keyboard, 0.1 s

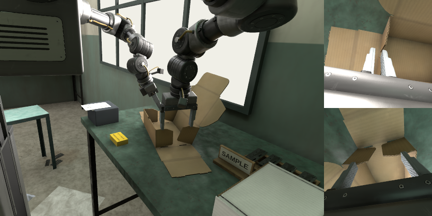R 72 280 637, 2 98 18, -97 6 -24, 99. L 3 281 861, 49 86 12, 24 0 -97, 14. Base. Camera 372, 2 33 95, 100 -6 0

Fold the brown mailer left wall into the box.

R> a3 f1 s1 q1 L> a6 r2 w20 j3
